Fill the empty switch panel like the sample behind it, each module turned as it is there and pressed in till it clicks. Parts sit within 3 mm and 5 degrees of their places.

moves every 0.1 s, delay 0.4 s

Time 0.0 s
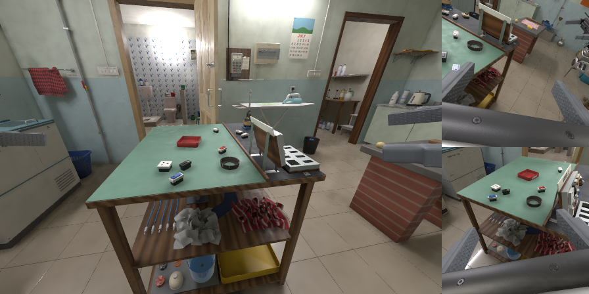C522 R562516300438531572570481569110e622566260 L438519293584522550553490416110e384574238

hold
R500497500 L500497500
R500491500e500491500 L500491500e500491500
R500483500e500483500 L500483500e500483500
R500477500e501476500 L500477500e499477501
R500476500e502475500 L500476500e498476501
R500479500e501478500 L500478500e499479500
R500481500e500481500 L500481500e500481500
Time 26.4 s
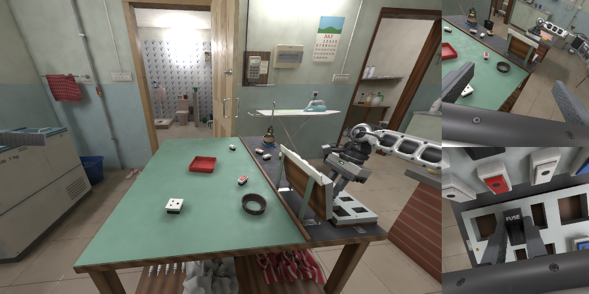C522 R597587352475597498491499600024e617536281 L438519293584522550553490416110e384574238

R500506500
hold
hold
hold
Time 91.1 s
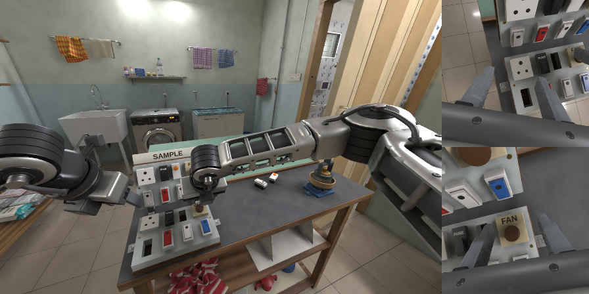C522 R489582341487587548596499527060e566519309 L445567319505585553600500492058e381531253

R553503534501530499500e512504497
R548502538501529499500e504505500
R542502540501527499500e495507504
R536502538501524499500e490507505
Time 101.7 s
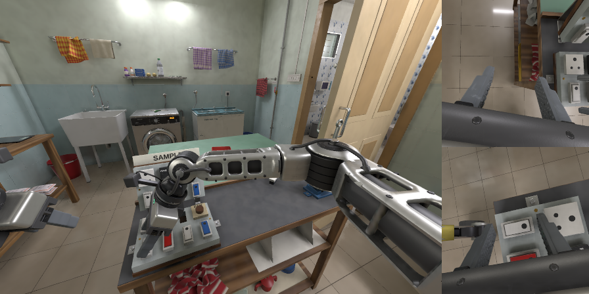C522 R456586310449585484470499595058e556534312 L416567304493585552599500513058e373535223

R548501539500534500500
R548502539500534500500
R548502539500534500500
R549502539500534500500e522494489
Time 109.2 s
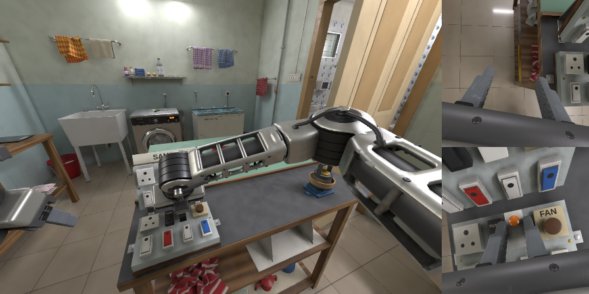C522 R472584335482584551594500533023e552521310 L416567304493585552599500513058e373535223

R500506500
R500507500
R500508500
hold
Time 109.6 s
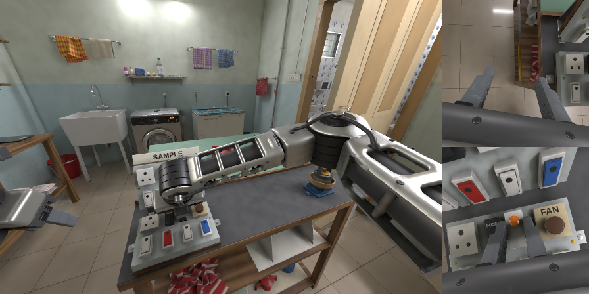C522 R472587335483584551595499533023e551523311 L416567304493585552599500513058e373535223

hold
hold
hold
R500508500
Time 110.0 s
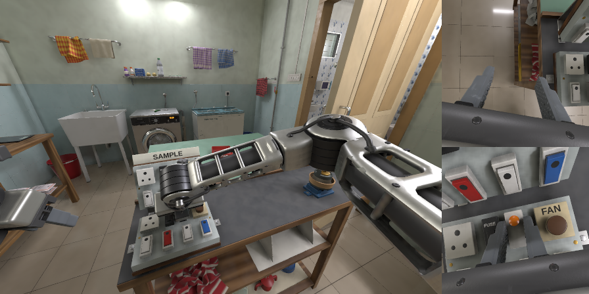C522 R472589335483584552594499533023e551524311 L416567304493585552599500513058e373535223

R500513500
R500515499
R500519499
R500517499
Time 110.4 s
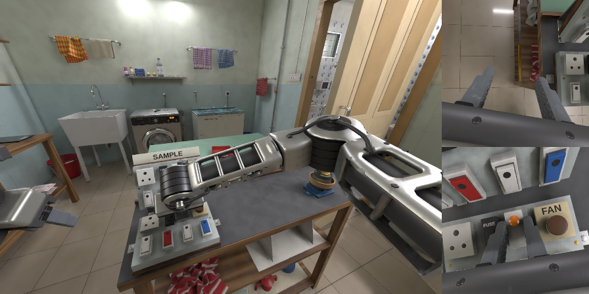C522 R472590335483584552594499533023e551524311 L416567304493585552599500513058e373535223

hold
hold
R500509499
R500503499
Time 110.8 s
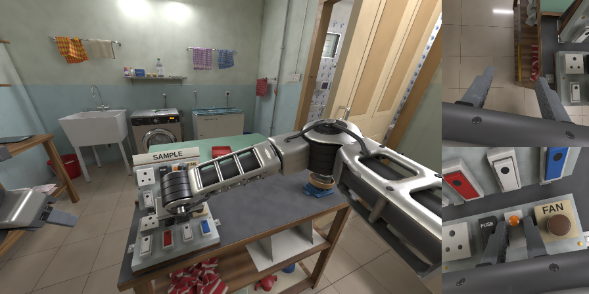C522 R472592336482583553595499533023e550526312 L416567304493585553599500513058e372535224

R500501499
R500499499
hold
hold
R500499499498500500510
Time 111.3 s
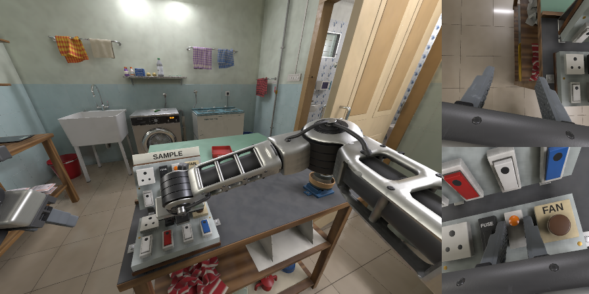C522 R472592335482583553595499533023e551526311 L416567304493585552599500513058e373535223

R500499499499500500504
hold
hold
R501494500
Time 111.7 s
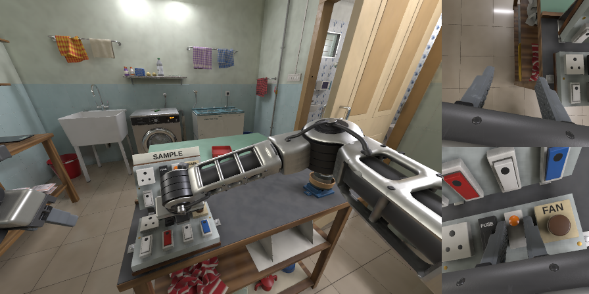C522 R472592335482583552595499533023e551526311 L416567304493585552599500513058e373535223

R501484500
R502474497500500500514e505484497 L500500500500500500540
R505466492e508478495 L500500500500500500540
R511462484500500500540e512477494 L500500500500500500540
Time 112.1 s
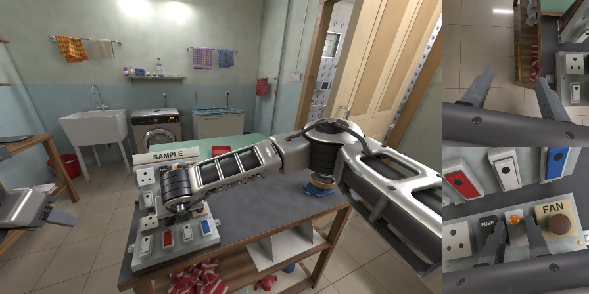C522 R472592335482584552594500533027e551526311 L416567304493585552599500513058e373535223

R517462476499500500536e517475492 L500500500500500500513
R519466473500500499529e517477492
R517472475500500499500e514482492
R512479481500500500509
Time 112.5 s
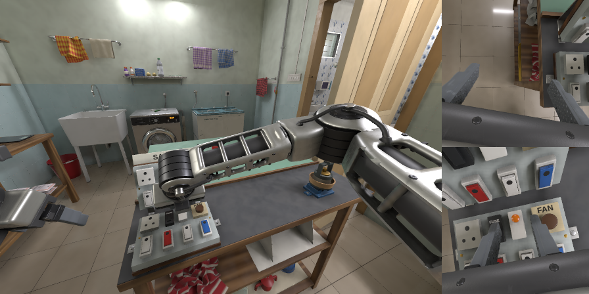C522 R473581333482584552594500533041e553519310 L416567304493585552599500513097e373535223

R508485487
R505492492
R502497497
hold
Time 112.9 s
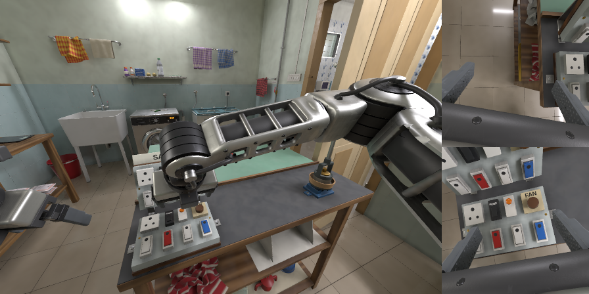C522 R481565321482584551594500533110e560510306 L416567304493585552599500513110e373535223

hold
hold
hold
hold
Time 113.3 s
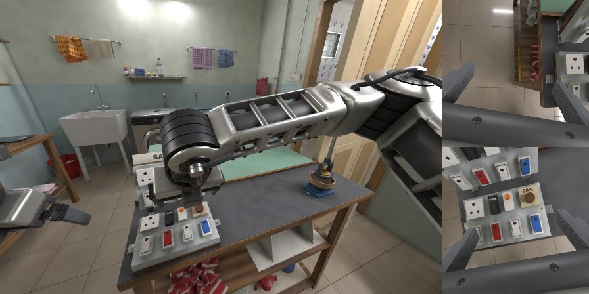C522 R483562319482584552594500533109e563507305 L416567304493585552599500513110e373535223

hold
hold
hold
hold
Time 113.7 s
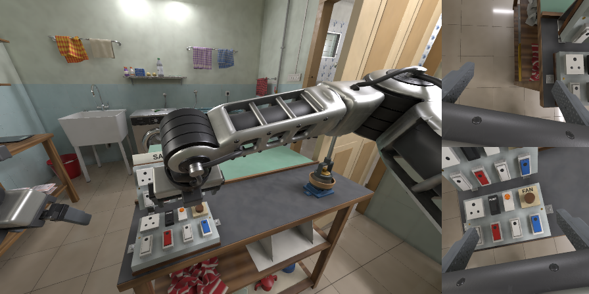C522 R483562319482584552594500533109e563507305 L416567304493585552599500513110e373535223

hold
hold
hold
hold
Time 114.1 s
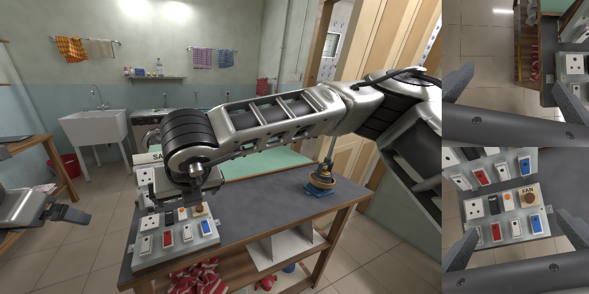C522 R483562319482584552594500533109e563507305 L416567304493585552599500513110e373535223

done
